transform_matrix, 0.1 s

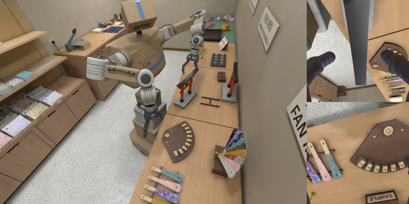R 399 -391 250, 0 0 -100, 0 100 0, 126, tips 0 -74 146, 0 74 147. L 334 138 261, -2 -40 -92, 100 -5 0, 62, tips 0 40 146, 0 -39 147. Base. Camera 733 -722 885, -49 53 -70, 79 61 -10
right matrix: -1.000 0.000 -0.002 0.399 0.000 1.000 0.001 -0.391 0.002 0.001 -1.000 0.250; gripper: 0.126; thumb: 0.000 -0.074 0.146; index: 0.000 0.074 0.147
left matrix: 0.045 0.999 -0.020 0.334 0.916 -0.049 -0.398 0.138 -0.398 -0.001 -0.917 0.261; gripper: 0.062; thumb: 0.000 0.040 0.146; index: 0.000 -0.039 0.147
base: 0.000 0.000 0.000

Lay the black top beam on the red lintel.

right matrix: -1.000 0.000 -0.002 0.399 0.000 1.000 0.000 -0.391 0.002 0.000 -1.000 0.250
left matrix: 0.045 0.999 -0.025 0.323 0.919 -0.051 -0.391 0.145 -0.392 -0.005 -0.920 0.295; thumb: 0.000 0.039 0.146
